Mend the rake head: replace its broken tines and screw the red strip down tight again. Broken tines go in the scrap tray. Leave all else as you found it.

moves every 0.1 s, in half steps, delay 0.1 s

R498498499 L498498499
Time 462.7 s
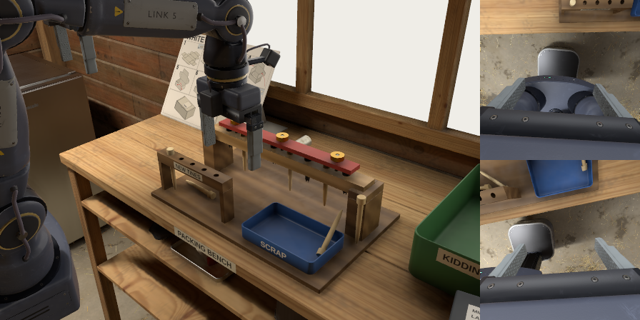C528 R494593429500600500564500423110e430518388 L418567481500600500564500423110e343515500

B504498502
B516493508
B530487516
B542482521
L505502504 B547479524
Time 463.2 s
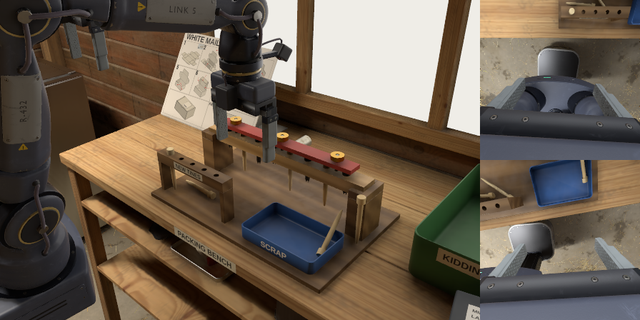C528 R503592436500600500567500426110e438518392 L425566486500600500567500426110e348515501

B546480524
L494498498 B540483521
B527488514
B513494507
hold
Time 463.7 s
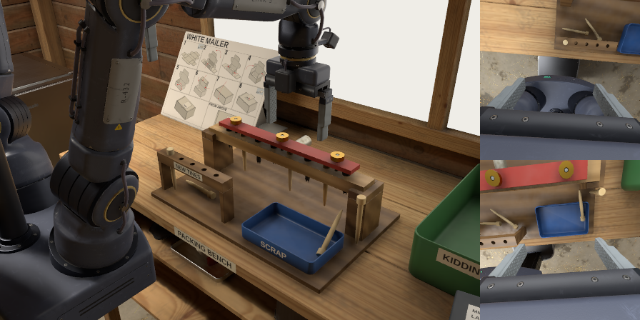C528 R525593454499600499572500431110e465518405 L444567498499600500572500431110e366515508

hold
hold
hold
hold
hold
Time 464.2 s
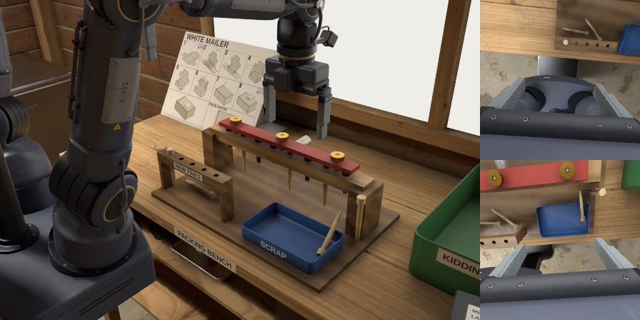C528 R525593454500600500572500431110e465518406 L443567498500600500572500431110e366515508

hold
R503502503500518500460 L507508505500520500460
R510506508500542500460 L521518512500542500460
R519512513500566500460 L536530518500568500460
R523516517500588500460 L545538523500590500500
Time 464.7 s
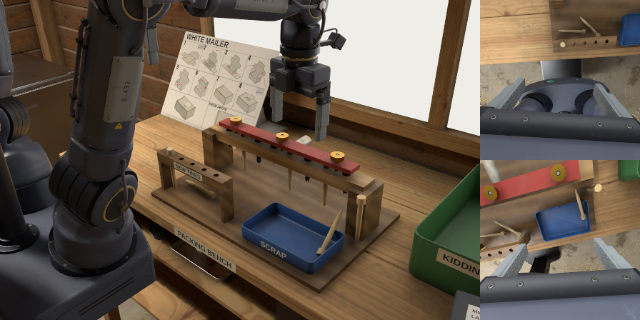C528 R526594455500600500556500417099e466518408 L447569499499600500555500417110e369516508

R525518520500596500460 L549540524500600500500
R525516520501600498463 L550542525501602498460
R525516520501600498500 L549542523501602498460
R525516518500598500500 L549540524501602498469
R525516518500596500500 L549540524499598497500
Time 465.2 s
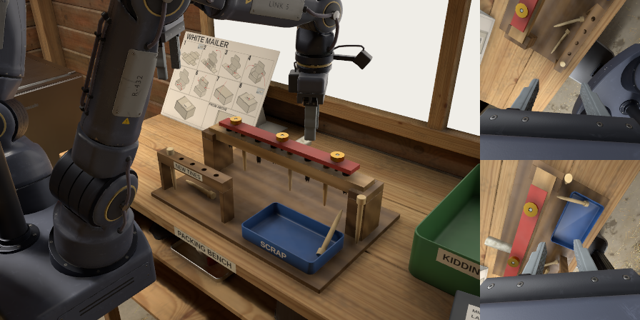C528 R534599460500600500468500405040e471519417 L461581506499600500465500406059e382519514

R525518520500600500500 L549542524500602500500
R525518520501600498500 L549542524500602500500
R525516518501600498500 L550542525501600498500
R525516518500600500500 L550542525501602498500
R525516518500598500500 L549540524501602498500
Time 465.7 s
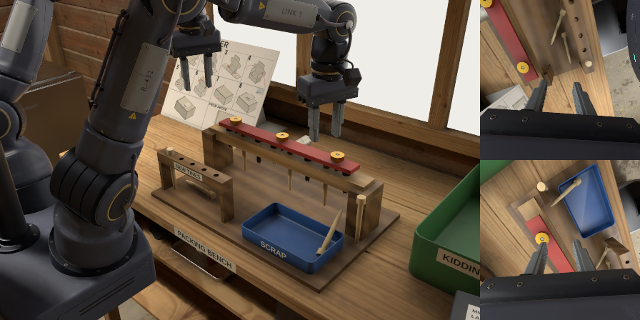C528 R542604465500600500404500470040e475522429 L476593513500600500403500474040e396527522

R525518520500598500500 L549542524500602500500
R523516519501594498500 L549540524501600498500
R519512513501574498500 L549540524501598498500
R512506509500550500500 L545538523501596498500
R505502504500528500500 L538532518500580500500
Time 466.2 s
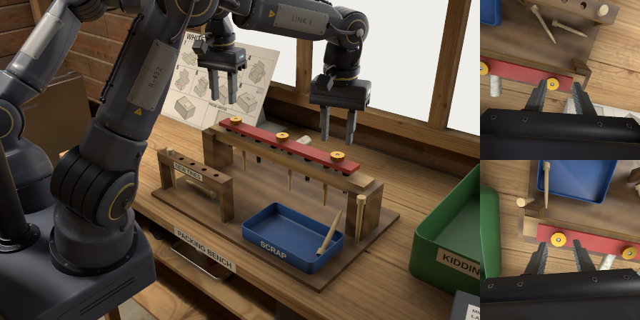C528 R549609470500600500413500549040e478527441 L490605520500600500424500565040e411540529

L525520513500552500500
L511510504501528498500
L499502502501510498500
hold
hold
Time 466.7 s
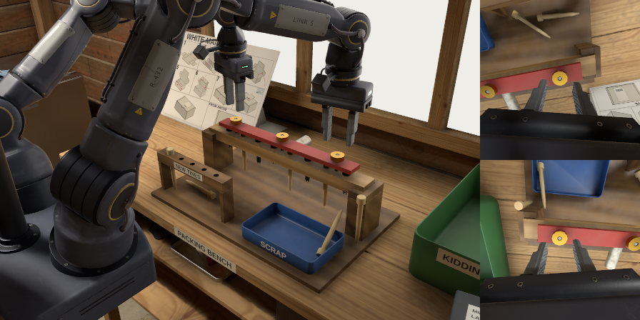C528 R549609470500600500417500556040e479528442 L495609522500600500450500587040e417547531

L498498499
hold
R496498500
R494496500
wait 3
R498510499 L498510499
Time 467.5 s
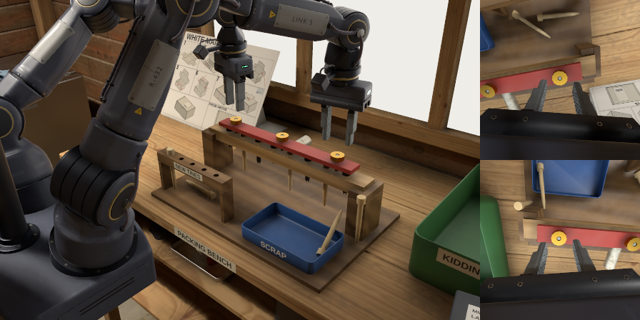C528 R549609470500600500417500556040e479528442 L495609522500600500450500587040e417547531

R499522497 L496524499
R499534497 L496536499
R496540499 L498540499
R496536499 L498536499
R498524499 L497524501
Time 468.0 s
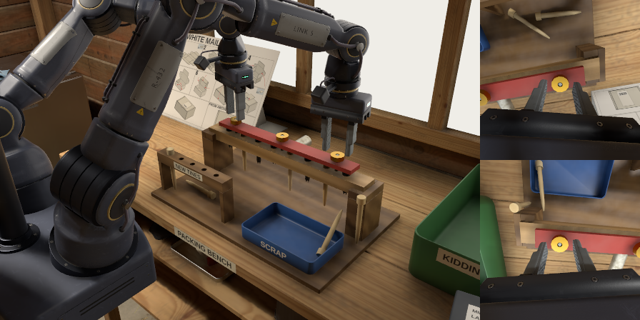C528 R549616470500600500417500556040e480529443 L495616522500600500450500587040e417549532

R498510499
L496502499
hold
R496498499501502498478 L498498499500500500478
hold
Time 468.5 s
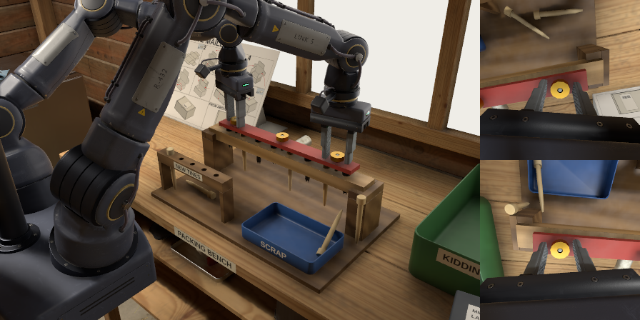C528 R549619470500600500417500556040e481530444 L495620522500600500450500587040e418550533

R497498501500500500500
hold
hold
hold
hold
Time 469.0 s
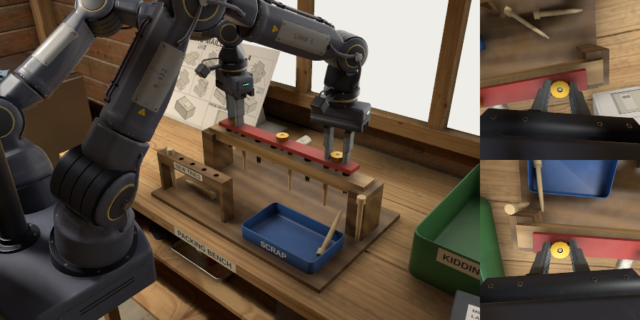C528 R549619470500600500417500556029e481530444 L495620522500600500450500587028e418550533

hold
hold
hold
L494498498
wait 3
R496498499500454500500 L496498500500452500500
R496498499500406500500 L496498500500406500500e501492492
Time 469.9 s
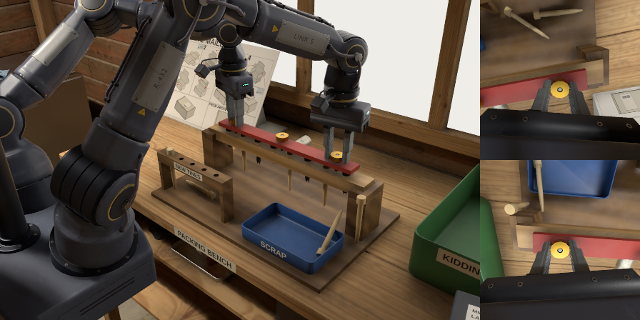C528 R549619470500600500415500553028e481530444 L495620522500600500447500585028e418550533

R496498499500388500500 L496498499500388500500
R496498500500388500500 L496498500500390500500
R496498500500390500500 L496498500500390500500
R496498500500390500500 L496498500500390500500
R496498500500388500500 L496498500500388500500
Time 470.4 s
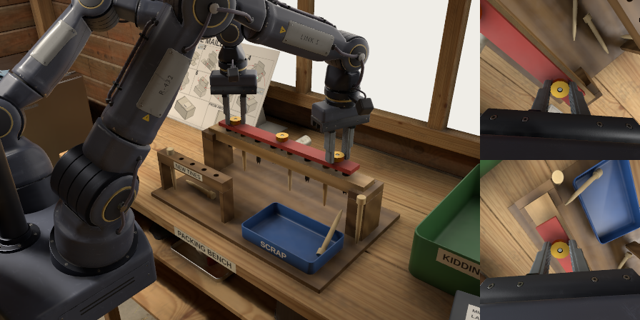C528 R549619470500600500412500453028e484530437 L495620522500600500400500497028e418546529

R494498500500388500500 L496498500500388500500
R494498500500390500500 L496498499500388500500
R494498500500390500500 L496498499500390500500
R494498500500390500500 L496498499500390500500
R494498500500390500500 L496498499500390500500
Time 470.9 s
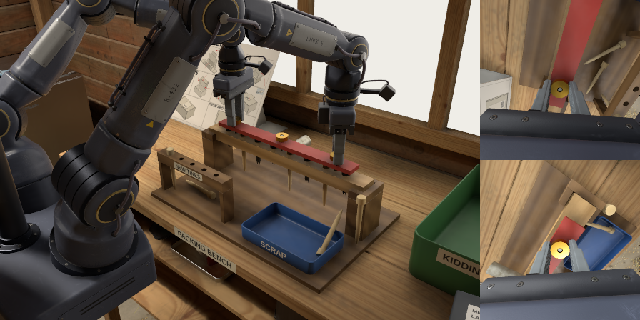C528 R549619470500600500508500400028e488530430 L495620522500600500464500407028e418541521

R494498498500388500500 L496498499500388500500
R494498498500386500500 L496498499500388500500
R494498498500390500500 L496498499500390500500
R494498498498390499500 L496498499500390500500
R495498496498388499500 L496498499498390499500
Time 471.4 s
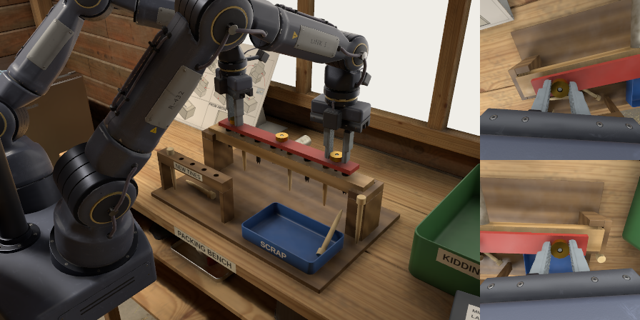C528 R549619470501600500586500450028e490531426 L495619522500600500556500417027e419539515

R495498496498390499500 L496498499500390500500e506500483
R497498497498390499500 L496498499500390500500
R497498497498390499500 L496498500500390500500
R497498497500390500500 L496498499500390500500
R497498497500388500500 L496498499500388500500
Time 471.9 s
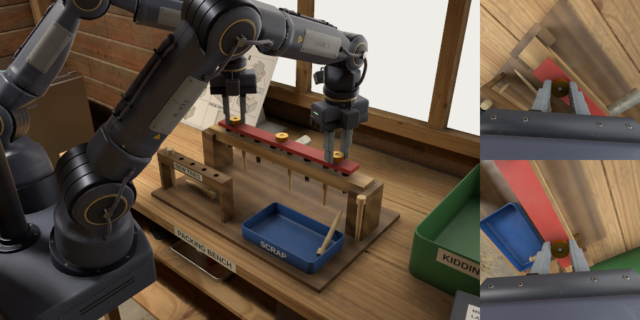C528 R549619470500600500581500559028e493534420 L495619522500600500599500517027e420537508

R499498497498390499500 L496498499500388500500
R499498497499390497511 L496498499499390502512
R499498497501390498500 L496498499499390502500
R499498497500396500500 L496498499500396500500
R498498499500436500500 L496498499500436500500
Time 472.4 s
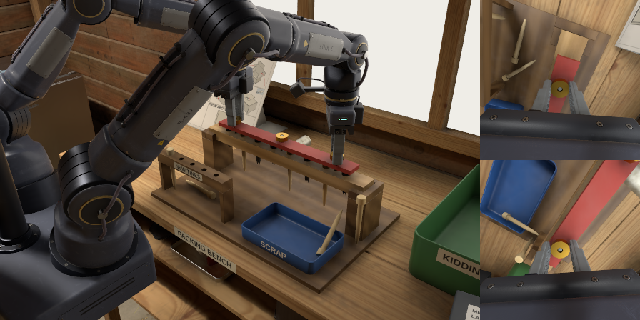C528 R549619470500600500500500600038e496536417 L495619522500600500544500590029e422537501

R497498501501484498500 L495498502500484500500
R497498501501544498500 L497498503500544500500
R496498500500590500500 L497498501500590500500
R496496500500608500500 L498498499500608500500
R498496499500612500500 L496498500501612498500
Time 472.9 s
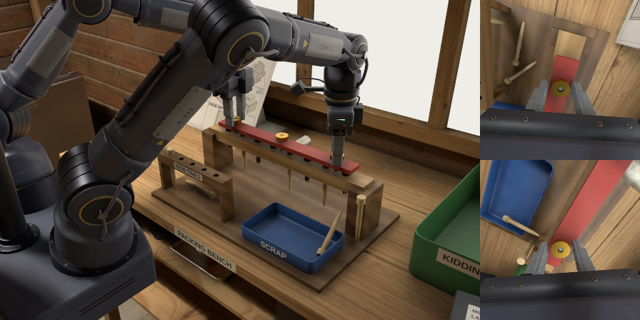C528 R549619470500600500525500597039e495536418 L495619522500600500565500576039e422537502

R498498499502612501500 L496498500501612498500
R497498501502610501500 L498498499500610500500
R496498500500610500500 L498498499502610501500
R496498499500610500500 L497500501500608500500
R496498499500610500500 L496498500500610500500
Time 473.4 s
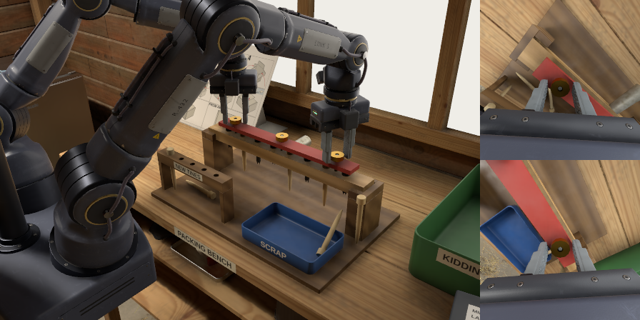C528 R549619470500600500597499525039e492533422 L495619522500600500598500480039e420537509

R498498499499610502500 L496498500500612500500
R498498499499610502500 L496498499500610500500
R497498501500612500500 L498500499500612500500
R497498501500610500500 L498500499500610500500
R496498499500610500500 L497498501500608500500
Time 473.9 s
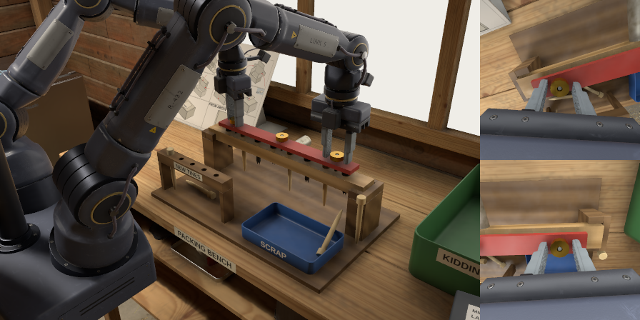C528 R549619470500600500569500428039e490531427 L495619522500600500530500405039e419539516

R496498499500610500500 L497498501500610500500
R496498500500610500500 L496498499500610500500
R497498501500612500500 L496498499501612498500
R498498499500612500500 L496500499501612498500
R498498499500612500500 L497498501500612500500
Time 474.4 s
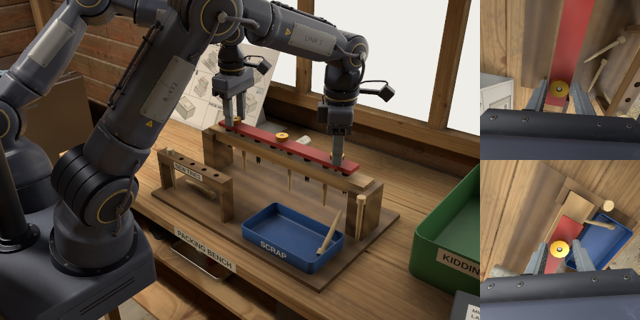C528 R549619470500600500471500404039e487530432 L495619522500600500432500427039e418542523

R497498501501610498500 L497498501500610500500
R497498501501610498500 L498500499500610500500
R496498499502610501500 L496500499500610500500e501522526
R496498499502610501500 L496498499500610500500
R496498499500610500483 L497498501501610498483
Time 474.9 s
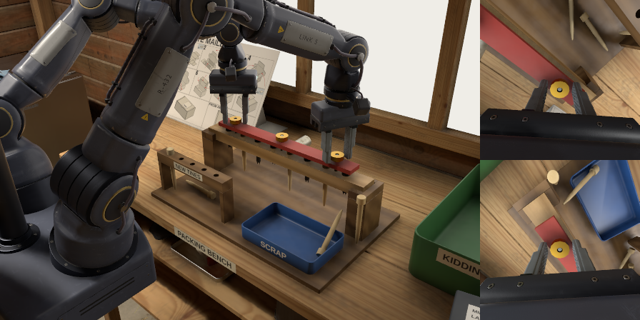C528 R549619470500600500403500478039e484530438 L495619522500600500403500523039e418547529

R496498499500612500500 L497500501501612498500
R497498501500604500478 L496500500500606500478
R497498501500566500500 L496498499500566500500
R498498499500522500500
hold
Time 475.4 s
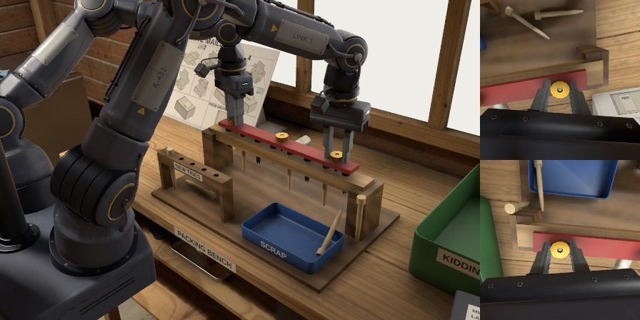C528 R549619470500600500417500556028e481530445 L495619522500600500450500587029e417550533

L498498499500500500500
hold
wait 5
R499498497500452500500 L498498499500454500500
R499498497500406500500 L498498499500406500500
R499498497500390500500 L498498499500388500500
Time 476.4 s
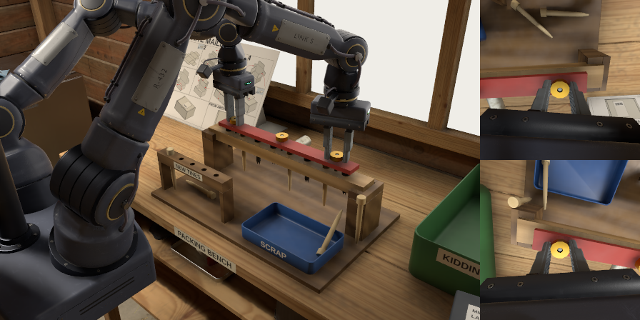C528 R549619470500600500406500535028e481530444 L495619522500600500431500573029e417550533

R498498499500388500500 L497498501500388500500
R498498499501388498500 L497498501500388500500
R498496499501386498500 L496498500500386500500
R498496499501388498500 L496498500500388500500e504492484
R496496499499388497500 L496498500500388500500
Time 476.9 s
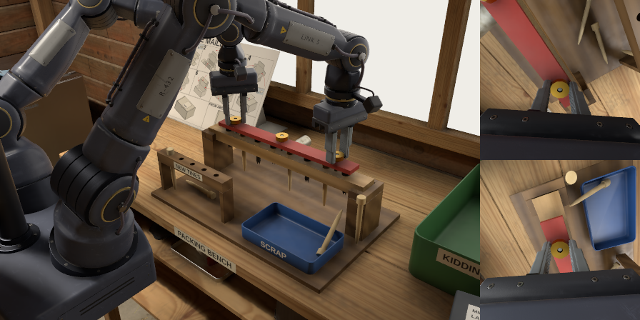C528 R549619470500600500423500436028e485530437 L495619522500600500403500476029e417545527

R496498499499388497500 L496498500500388500500
R496498499500386500500 L496498500499388502500
R496496499500390500500 L496498500499390502500
R497496497500390500500 L496498500500388500500
R497496497500388500500 L494498500500388500500
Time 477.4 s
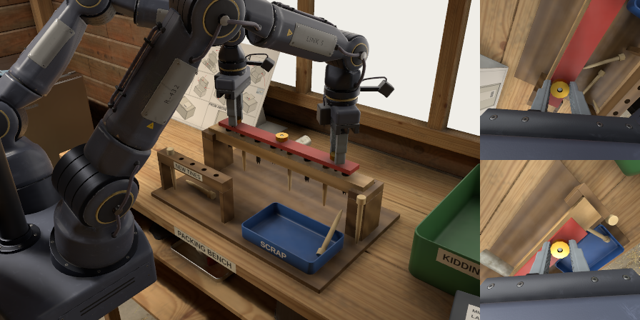C528 R549619470500600500529500404028e488531429 L495619522500600500484500401029e418541520

R497496497500388500500 L494498498500388500500
R497496497498390499500 L494498498497390501500
R497496497498388499500 L494498498497388501500
R497496497498388499500 L494498498498388499500
R497496497501386498500 L494498498500388500500
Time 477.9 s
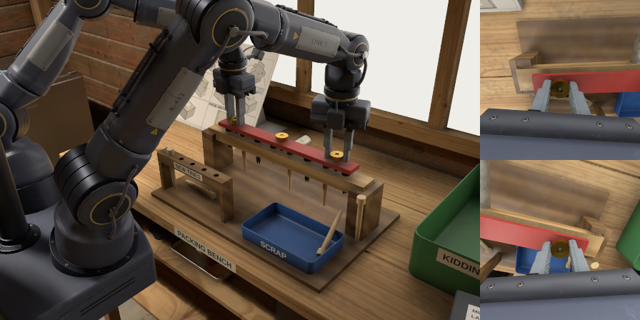C528 R549619470500600500595500468028e490532425 L495619522500600500571500429029e419539514

R497496497500386500500 L494498498498388499500
R500498496498390499500 L496498499498388499500
R500498496498390499500 L496498499499388502500
R499496497499390497500 L496498499500390500500
R499496497501390498500 L496498499500390500500
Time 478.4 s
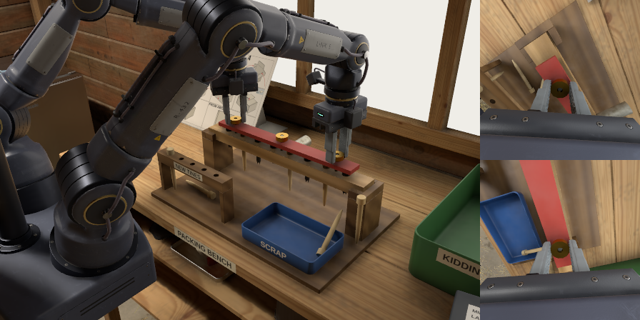C528 R549619470499600500574500567028e493534421 L495619522500600500596500528028e421537507

R499496497501390498511 L496498499500390500510
R499496497501388498500 L496498499499388502500
R498496499501394498500 L496498500499396502500
R498496499501434498500 L496498500500436500500
R496498500500484500500 L496498499500484500500
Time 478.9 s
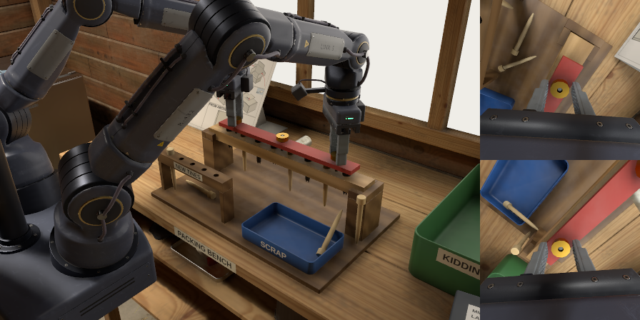C528 R549619470500600500485500599039e496536417 L495619522500600500530500595039e423537499

R495500502500544500500 L496498500500542500500e497500520
R497500503500590500500 L497498501500590500500
R497498501500606500500 L497498501500608500500
R496496499500612500500 L498500499500612500500
R496498499500612500500 L498498499500610500500
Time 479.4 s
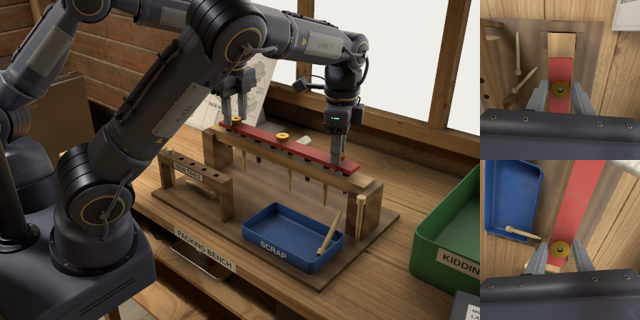C528 R549619470500600500546500589039e495535419 L495619522500600500580500560038e422537503

R497498501500610500500 L496498499500610500500
R497498501500612500500 L496498500500614500500
R496498499500610500500 L496498500500610500500
R496498499500612500500 L498498499500610500500
R497498501500612500500 L498498499500610500500
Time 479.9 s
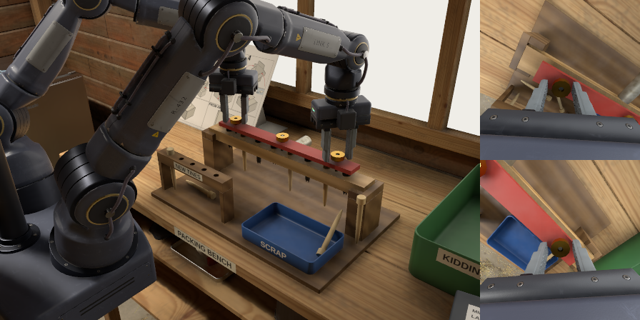C528 R549619470500600500600500505039e492533423 L495619522500600500592500460038e420538511

R497498501500612500500 L497500501500612500500
R498498499500612500500 L496498500500612500500
R496498499500612500500 L496498499500614500500
R496498500500612500500 L498498499500614500500
R496498500500612500500 L498500499500610500500
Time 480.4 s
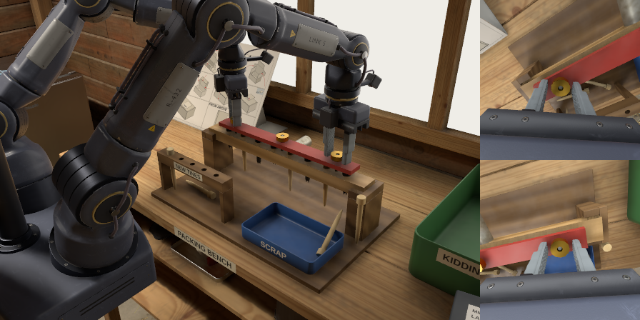C528 R549619470500600500553500415039e489531428 L495619522500600500510500400038e418540518

R498498499500612500500 L496500499500610500500
R498498499500610500500 L496498500500610500500
R498496499501612498500 L497498501500614500500
R497496501501612498500 L497498501500612500500
R496498500502612501500 L496498499500612500500
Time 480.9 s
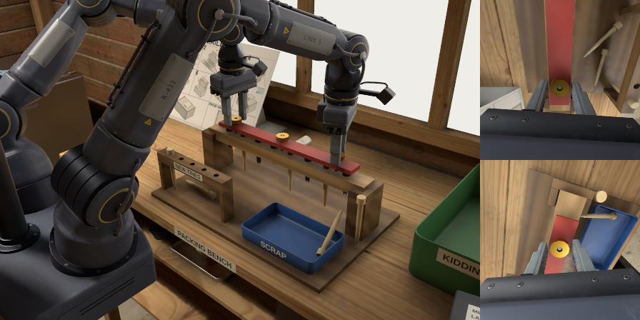C528 R549619470500600500451500413039e486530434 L495619522500600500418500443038e418543524

R496498499502610501500 L498498499500610500500
R498498499500610500500 L497500501500610500500e499520525
R497498501500612500500e494502521 L496500500501612498500
R497498501500612500483 L496500500501612498483
R496498499500612500500 L496498499500612500500
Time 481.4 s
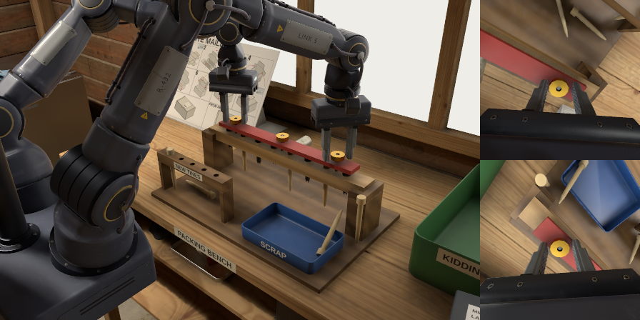C528 R549619470500600500400500500039e483530439 L495619522500600500410500544038e417547530

R496498499500602500478 L498498499500602500478
R498498499500562500500 L498498499500562500500
R498498499500522500500 L498498499500522500500
R498498499
hold
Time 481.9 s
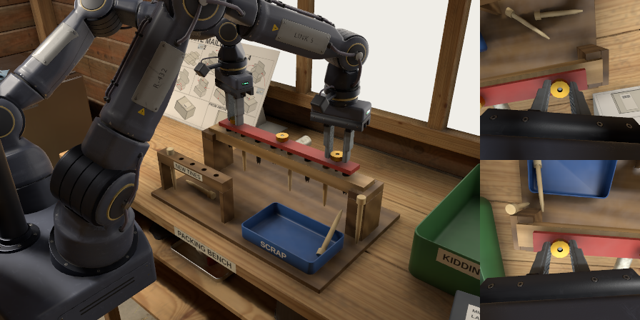C528 R549619470500600500417500556029e481530444 L495619522500600500450500587028e417550533

hold
R498498499500452500500 L496498500500452500500
R498498499501406498500 L496498500500406500500
R498498499501390498500 L496498500500390500500
R496498499500386500500 L496498500500386500500
R496498499498390499500 L496498500500386500500e501490485
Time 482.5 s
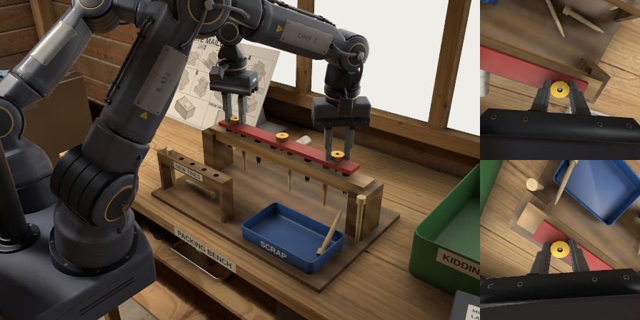C528 R549619470500600500400500493029e483530440 L495619522500600500408500539028e417547530

R496498499501390498500 L496498500500386500500
R496498499501388498500 L496498500500388500500
R496498499500388500500 L496498500500388500500
R496498499498386499500 L495498502499384502500
R496498499499390497500 L495498502499386502500
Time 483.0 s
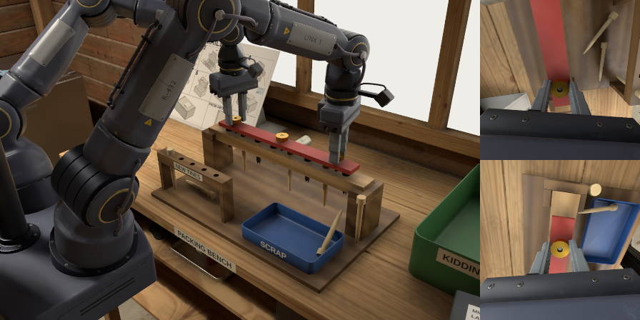C528 R549619470500600500458500409029e486530433 L495619522500600500422500438028e418544525

R496498499501392498500 L494498500500388500500
R496498499500388500500 L494498500500386500500
R496498499500390500500 L494498500499388502500
R496498499500388500500 L494498500499386502500
R496498499500388500500 L494498500500386500500
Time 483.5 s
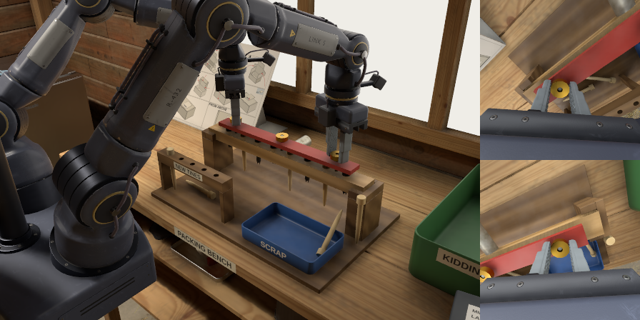C528 R549619470500600500557500418029e489531428 L495619522500600500515500401028e418540519

R496498499500386500500 L494498500500386500500
R496498499498386499500 L494498500498386499500
R497498497499390497500 L494498498498388499500
R497498497500390500500 L494498498498388499500
R497498497500390500500 L494498498498386499500
